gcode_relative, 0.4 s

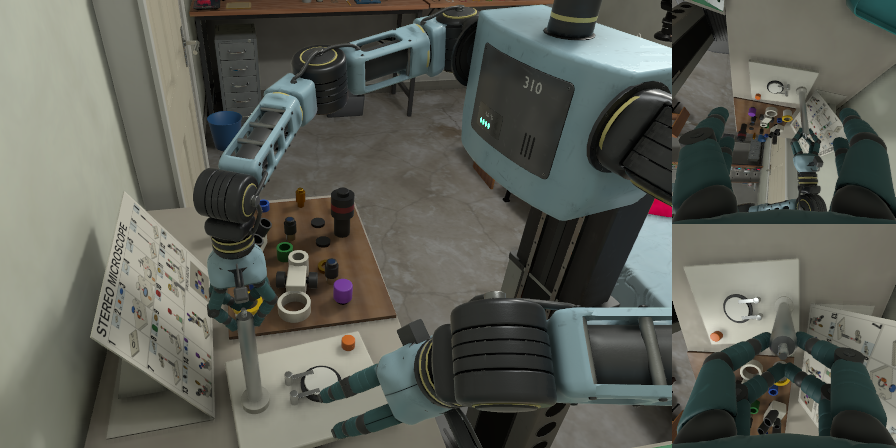R 554 -8 227, 0 0 -100, 99 -10 0, 19, tips 18 -18 130, 19 17 131, -19 5 126, -19 -4 126. L 444 274 347, 6 -54 -84, 99 11 0, 112, tips 19 66 131, 19 -66 131, -19 -66 131, -19 66 131. Base. Camera 623 567 811, -29 -75 -59, -93 36 1

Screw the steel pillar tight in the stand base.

T1 G91 G1 X-11.5 Y11.0 Z-0.2 A-0.2 B-0.3 C-51.2 S3.7
